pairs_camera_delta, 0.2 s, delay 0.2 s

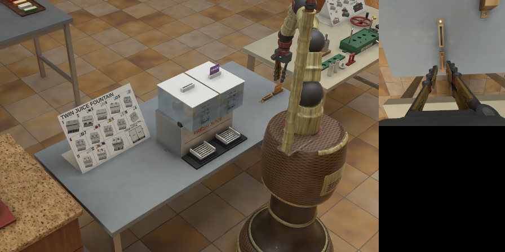R 523 -278 2864, -1 79 61, -67 -46 59, 24. Base. Camera 1616, 1 -79 -61

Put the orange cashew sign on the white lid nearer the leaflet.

position x=-3 y=+29 z=+23 rotation rx=-0.1 ry=-0.4 rz=-0.3 | base forward=+0 left=+0 turn_left=+0.0
